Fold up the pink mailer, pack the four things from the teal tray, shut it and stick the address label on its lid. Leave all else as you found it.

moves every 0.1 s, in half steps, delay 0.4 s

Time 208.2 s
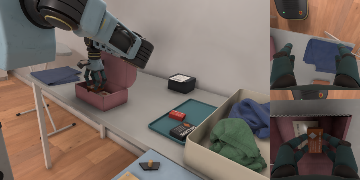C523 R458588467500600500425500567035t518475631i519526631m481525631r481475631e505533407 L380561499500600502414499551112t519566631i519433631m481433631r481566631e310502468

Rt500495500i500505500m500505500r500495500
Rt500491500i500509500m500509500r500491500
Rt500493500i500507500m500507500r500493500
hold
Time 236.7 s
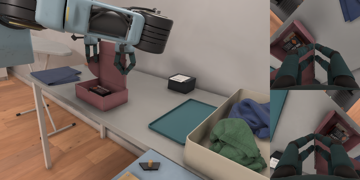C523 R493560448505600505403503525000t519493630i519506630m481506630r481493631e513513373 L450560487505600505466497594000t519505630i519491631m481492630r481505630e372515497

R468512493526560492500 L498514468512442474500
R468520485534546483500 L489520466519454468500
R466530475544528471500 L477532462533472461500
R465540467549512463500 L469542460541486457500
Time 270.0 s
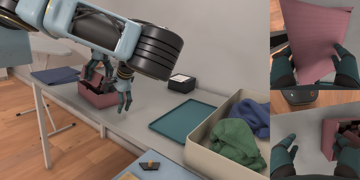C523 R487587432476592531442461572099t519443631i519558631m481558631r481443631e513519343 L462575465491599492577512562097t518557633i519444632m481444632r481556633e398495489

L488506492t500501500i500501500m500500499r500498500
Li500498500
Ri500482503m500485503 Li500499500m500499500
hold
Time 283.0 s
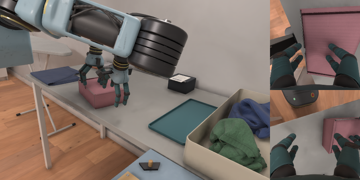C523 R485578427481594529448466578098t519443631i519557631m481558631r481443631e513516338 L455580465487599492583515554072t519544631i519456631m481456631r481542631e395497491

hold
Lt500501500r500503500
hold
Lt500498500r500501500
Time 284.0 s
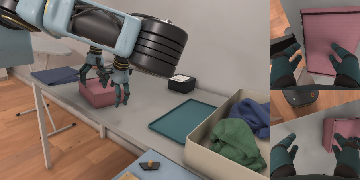C523 R486578427481594528448466578098t519443631i519557631m481558631r481443631e513516338 L455580465488599492583514554079t519549631i519454631m481454631r481548631e394497491

Lt499495501
Lr500500501
R506488498502504500500t500510500i500491500m500491500r500509500 L496498498t500492501i500505500m500505500r500493501
R524458496506510500500t500512500i500489500m500488500r500512500 L494472500t500493501
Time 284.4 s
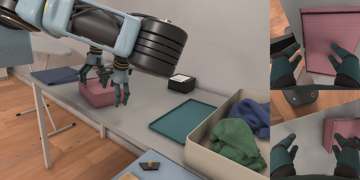C523 R485579427481594528448466578098t519443631i519557631m481558631r481443631e513516338 L456580465488599492582514555078t519548630i519454631m481454631r481547630e394497491

R552440507518524498500t500512500i500489500m500489500r500512500 L488448512492500494500t500494500i500505500r500494500
R589444541538548497500t500512500i500489500m500489500r500511500 L477430536486500474500t500495500i500505500m500505500r500495500
R619460574554570495500t500512500i500489500m500489500r500512500 L465432555479498456500t500498500r500496500e367484548
R638472598564584495500t500512500i500489500m500489500r500512500 L461444563477498450500t500486498i500521497m500521497r500479497e351496542
R646476610568588495500t500512500i500489500m500489500r500511500 L467458555481498458500t500497500i500504500m500504500r500496500e374502526
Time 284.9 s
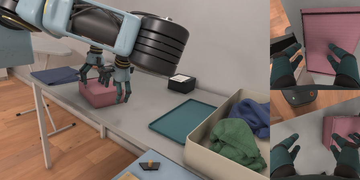C523 R490573428483593533452463580078t519454631i519548631m481548631r481452631e513514335 L455577466488599491582515555067t518541631i519459631m481458631r481541631e393495492

R648478612572590495500t500512500i500488500m500488500r500512500 L481476534488500474500t500501500i500498500m500498500r500502500
R648480610572590495500t500511500i500488500m500488500r500512500 Li500492501m500492501
R646480612574590493500t500505500i500488500m500488500r500511500 L498496502
R640496608570584493500t500504500i500494500m500494500r500506500
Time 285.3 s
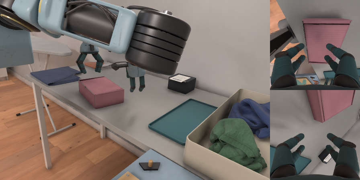C523 R512567443507577563486438577051t519468631i519536631m481536631r481465631e512514332 L450567475513597479584500555045t518532630i519471630m481471630r481529630e370494500

R620536598556570495500t500501499i500498499m500498499r500502499
R589574579538548497500t500506499i500492498m500492498r500508498e440600613
R557594555520528498500t500501500i500498500m500497500r500502500e445570591
R531586534
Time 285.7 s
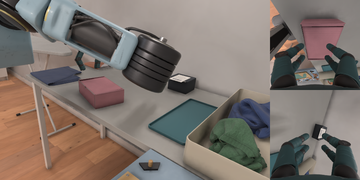C523 R538564462545548575516412546029t519478631i519523632m481524631r481477631e510529344 L450565476518596477584498554058t518537631i519464631m481463631r481537631e366494500

R512556516t500498501r500498501
Rm500501500
Rt500499500
hold
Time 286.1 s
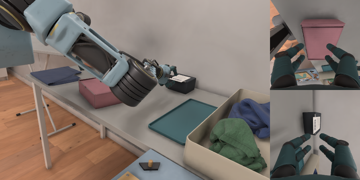C523 R552577473562535571523406526024t519480631i519520631m481520631r481480631e501542360 L450565477518596477584498554058t518537631i519463631m481463631r481537631e366494500

hold
hold
hold
L498500498
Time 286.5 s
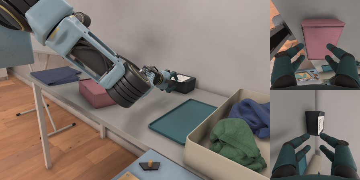C523 R552579474562534570523406526025t519479631i519521631m481521631r481480631e500544362 L450565476518596477584498554058t518537631i519463631m481463631r481537631e366494500

L498500496
hold
L500500496
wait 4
B506503500
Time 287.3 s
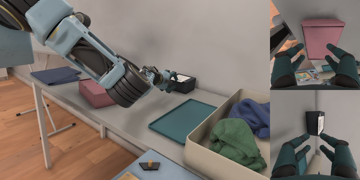C523 R552579474562534570523406526025t519479631i519521631m481521631r481480631e500544362 L450565476518596477584498554058t518537631i519463631m481463631r481537631e366494500

B515510501
B523515502
B522514502
R496500504 B513508501
hold
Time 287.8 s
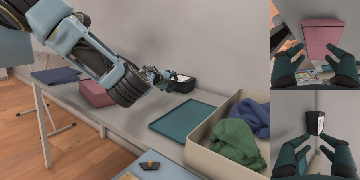C523 R553579475562534571522406526025t519479631i519521631m481521631r481480631e500544366 L450565477518596477584497554058t518537631i519463631m481463631r481537631e367494503

hold
hold
hold
hold
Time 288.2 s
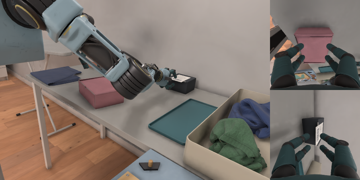C523 R554580487562535570523406527025t519479631i519521631m481521631r481480631e502544373 L451566489518595476584498555058t518537631i519463631m481463631r481537631e367494511

hold
hold
hold
hold
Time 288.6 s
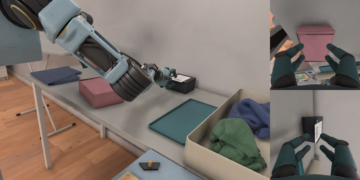C523 R553580485562535571522406526025t519479631i519521631m481521631r481480631e501544373 L451566487518596477584498555058t518537631i519463631m481463631r481537631e368494510

hold
L498500500
hold
hold
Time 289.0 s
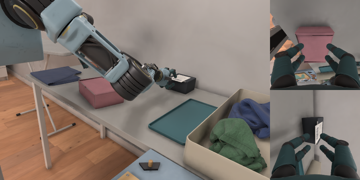C523 R553579485562534571522406526025t519479631i519521631m481521631r481480631e501544373 L451565486518596477584498555058t518537631i519463631m481463631r481537631e367494510

R508504510
R522514526t500503500i500496500m500497500r500504500
R531518536t500505500i500494500m500495500r500505500
R533516535r500505500 L500500500
